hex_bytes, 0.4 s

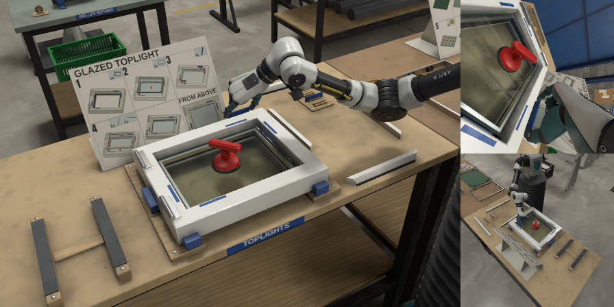R -12 680 1069, -22 87 44, -89 0 -45, 44, tips 15 7 124, 15 87 125, 6 45 63, -10 42 56, -22 42 51. Base. Camera 1697, -4 61 79, 100 6 0

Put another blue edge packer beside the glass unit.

8E280F9D6801784821B3B800800800800800800800800800800800800800800800800800800
